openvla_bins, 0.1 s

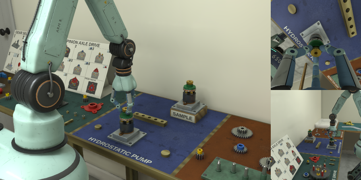R -38 76 1214, 4 92 39, 99 2 -14, 24, tips 0 -19 147, 17 10 147, -17 10 146. Base. Camera 657, -3 -93 -38

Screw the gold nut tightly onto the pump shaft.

128 128 128 129 167 143 16 128 128 128 128 128 128 128 128 128 128 128 128
